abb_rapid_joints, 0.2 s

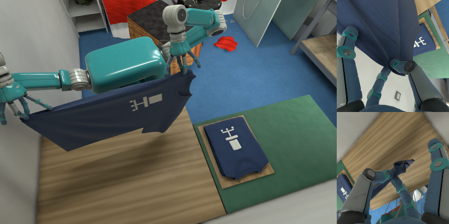R joints 165 100 -102 98 -67 114 35, 317 -435 527, 47 -3 -88, -88 5 -47, 0, tips 0 -8 121, 75 0 122, 0 4 119, -84 0 118. L joints 141 67 -72 99 -62 106 -115, 358 182 526, 47 -2 -88, -88 6 -47, 1, tips 0 3 123, 75 0 122, 0 -12 123, -75 0 122. Torso joints 372. Base. Camera 837 -105 1132, -46 21 -86, 41 91 0
T_ROB_R: MoveAbsJ [164.6,100.4,-102.3,97.9,-66.7,114.4,34.8], vmax, fine, tool0;
T_ROB_R: g_MoveTo 0.0;
T_ROB_R: Set_thumb [0.0,-8.0,120.7];
T_ROB_R: Set_index [75.5,0.0,121.7];
T_ROB_R: Set_middle [0.0,4.1,118.7];
T_ROB_R: Set_ring [-83.5,0.0,118.4];
T_ROB_L: MoveAbsJ [140.8,66.8,-71.7,98.5,-62.3,105.9,-114.8], vmax, fine, tool0;
T_ROB_L: g_MoveTo 1.5;
T_ROB_L: Set_thumb [0.0,2.7,122.5];
T_ROB_L: Set_index [75.2,0.0,121.7];
T_ROB_L: Set_middle [0.0,-12.2,123.5];
T_ROB_L: Set_ring [-75.5,0.0,121.9];
Set_torso [372.0];
Set_base [0.0,0.0,0.0];

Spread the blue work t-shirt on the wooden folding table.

T_ROB_R: MoveAbsJ [163.7,100.0,-102.4,97.2,-67.3,113.2,34.1], vmax, fine, tool0;
T_ROB_R: Set_thumb [0.0,17.8,98.8];
T_ROB_R: Set_index [75.8,0.0,122.0];
T_ROB_R: Set_middle [0.0,-27.5,87.4];
T_ROB_R: Set_ring [-83.6,0.0,118.4];
T_ROB_L: MoveAbsJ [140.2,66.7,-71.8,98.4,-63.8,105.1,-115.5], vmax, fine, tool0;
T_ROB_L: g_MoveTo 0.0;
T_ROB_L: Set_thumb [0.0,-26.7,94.4];
T_ROB_L: Set_index [75.1,0.0,121.8];
T_ROB_L: Set_middle [0.0,30.1,81.3];
T_ROB_L: Set_ring [-75.6,0.0,121.7];
